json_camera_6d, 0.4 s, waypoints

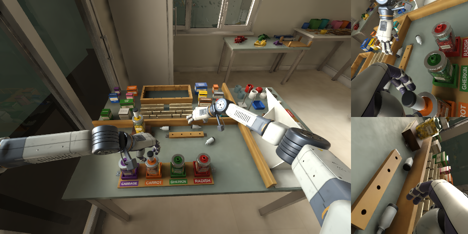R 131 26 848, 0 34 94, -100 -4 2, 74, tips 15 2 124, 24 92 125, 6 92 125, -10 40 66, -21 39 60. L -105 157 581, 3 69 72, -74 50 -45, 37, tips 15 -20 124, 24 -73 125, 5 -72 125, -10 -41 60, -22 -40 54. Base. Camera 699, 0 -70 -72
{"right": {"position": [0.131, 0.026, 0.848], "rotation": [-0.040, 0.939, -0.341, -0.999, -0.036, 0.017], "gripper": 0.074, "thumb": [0.015, 0.002, 0.124], "index": [0.024, 0.092, 0.125], "middle": [0.006, 0.092, 0.125], "ring": [-0.010, 0.040, 0.066], "little": [-0.021, 0.039, 0.060]}, "left": {"position": [-0.105, 0.157, 0.581], "rotation": [0.669, 0.519, -0.531, -0.742, 0.500, -0.446], "gripper": 0.037, "thumb": [0.015, -0.020, 0.124], "index": [0.024, -0.073, 0.125], "middle": [0.005, -0.072, 0.125], "ring": [-0.010, -0.041, 0.060], "little": [-0.022, -0.040, 0.054]}, "base": [0.000, 0.000, 0.000]}

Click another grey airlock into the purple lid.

{"right": {"position": [0.131, 0.040, 0.862], "rotation": [-0.040, 0.939, -0.341, -0.999, -0.036, 0.017], "gripper": 0.074, "thumb": [0.015, 0.003, 0.124], "index": [0.024, 0.091, 0.125], "middle": [0.006, 0.092, 0.125], "ring": [-0.010, 0.040, 0.065], "little": [-0.021, 0.039, 0.060]}, "left": {"position": [-0.105, 0.157, 0.581], "rotation": [0.669, 0.519, -0.531, -0.742, 0.500, -0.446], "gripper": 0.036, "thumb": [0.015, -0.021, 0.124], "index": [0.024, -0.072, 0.125], "middle": [0.006, -0.072, 0.125], "ring": [-0.010, -0.041, 0.063], "little": [-0.022, -0.039, 0.058]}, "base": [0.000, 0.000, 0.000]}
